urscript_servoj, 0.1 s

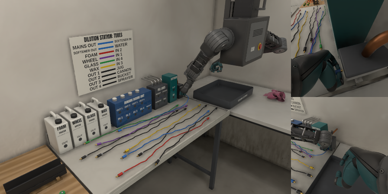R joints -54 56 25 141 61 -52 32, 294 -270 241, -21 40 -89, 98 9 -19, 10, tips 18 29 106, 17 65 108, 6 43 74, -10 40 66. L joints 39 -14 -75 44 12 -83 170, 505 -86 36, 39 -29 -87, 7 -94 34, 1, tips 17 -35 106, 19 -57 108, 7 -45 62, -10 -43 55. Torso joints 545. Base. Camera -573 1390 789, 67 -63 -39, -70 -72 -3
servoj([-0.9360, 0.9856, 0.4321, 2.4539, 1.0583, -0.9095, 0.5595]) # right
rq_move(228) # right
set_thumb([0.018, 0.029, 0.106]) # right
set_index([0.017, 0.065, 0.108]) # right
set_middle([0.006, 0.043, 0.074]) # right
set_ring([-0.010, 0.040, 0.066]) # right
servoj([0.6886, -0.2386, -1.3040, 0.7741, 0.2127, -1.4461, 2.9586]) # left
rq_move(252) # left
set_thumb([0.017, -0.035, 0.106]) # left
set_index([0.019, -0.057, 0.108]) # left
set_middle([0.007, -0.045, 0.062]) # left
set_ring([-0.010, -0.043, 0.055]) # left
set_torso([0.545])
set_base([0.000, 0.000, 0.0000])

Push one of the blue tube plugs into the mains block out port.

servoj([-0.9258, 0.9929, 0.4286, 2.4481, 1.0621, -0.9084, 0.5619]) # right
set_index([0.018, 0.065, 0.108]) # right
set_middle([0.006, 0.044, 0.074]) # right
servoj([0.7322, -0.2654, -1.3268, 0.7078, 0.2543, -1.4112, 2.9520]) # left
rq_move(255) # left
set_thumb([0.021, -0.055, 0.094]) # left
set_index([0.023, -0.038, 0.095]) # left
set_ring([-0.010, -0.043, 0.056]) # left
set_base([0.000, 0.000, -0.0002])
